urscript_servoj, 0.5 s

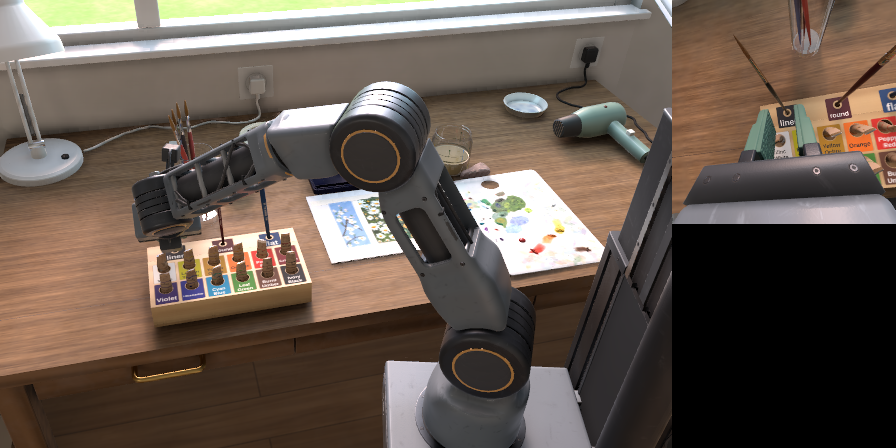R joints 16 25 101 -57 45 97, 534 -250 112, 18 -66 -73, -96 -27 1, 26. Torso joints 331. Base. Camera 256 614 794, 1 -79 -61, -100 -3 3
servoj([0.2781, 0.4282, 1.7623, -0.9921, 0.7788, 1.6952])
rq_move(184)
set_torso([0.331])
set_base([0.000, 0.000, 0.0000])

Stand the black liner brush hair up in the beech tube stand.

servoj([0.2244, 0.3128, 1.7678, -0.7373, 0.8798, 1.5023])
rq_move(119)
set_base([0.000, 0.000, -0.0002])
